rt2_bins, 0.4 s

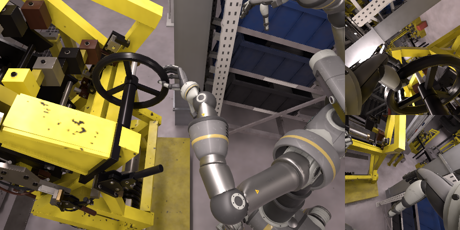R 433 30 1607, 0 0 -100, 100 0 0, 81, tips 13 -10 103, 18 89 104, 3 90 105, -11 90 102, -24 88 86. L 557 341 1461, 85 50 -17, -51 86 -4, 12, tips 11 -26 103, 19 -49 105, 4 -52 104, -10 -54 102, -25 -54 92. Camera 8 786 2166, 46 -41 -79, -68 -73 -1

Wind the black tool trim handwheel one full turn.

0 128 128 128 128 128 128 0 128 128 128 128 128 128 128 128 128 128 128 128 128 128 128 134 134 76 188 81 123 254 126 128 128 128 127 129 128 127 129 128 126 129 128 127 128
